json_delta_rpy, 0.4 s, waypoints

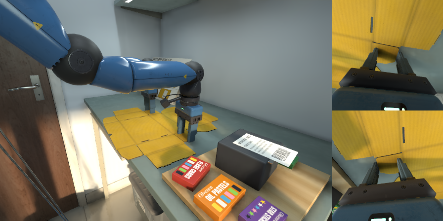R 636 -164 14, 0 6 -100, 1 100 6, 53. L 639 149 15, 0 -6 -100, 1 100 -6, 52. Base. Camera 299 -579 298, 49 81 -34, 86 -51 1

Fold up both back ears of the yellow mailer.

{"right": {"position": {"x": -0.3, "y": 5.0, "z": 13.1}, "rotation": {"roll": 0.6, "pitch": 0.1, "yaw": 0.0}, "grip": 0.52}, "left": {"position": {"x": 0.0, "y": -5.4, "z": 12.9}, "rotation": {"roll": -0.4, "pitch": 0.0, "yaw": -0.1}, "grip": 0.54}, "base": {"forward": 0.0, "left": 0.1, "turn_left": 0.0}}
